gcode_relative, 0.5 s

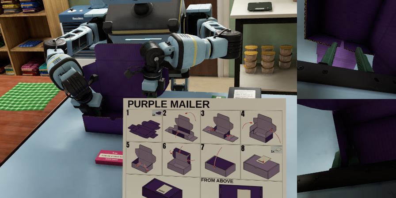R 551 -124 25, -50 2 -87, 5 100 -1, 10. L 574 118 80, -3 -10 -99, -100 0 3, 46. Base. Camera 1637 422 695, -85 -25 -47, -23 97 -10

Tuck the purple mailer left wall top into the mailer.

T1 G91 G1 X-0.4 Y0.1 Z-10.2 A0.2 B0.2 C-0.4 S7.5
T2 G91 G1 X0.0 Y0.0 Z0.0 A0.0 B0.0 C0.0 S48.0
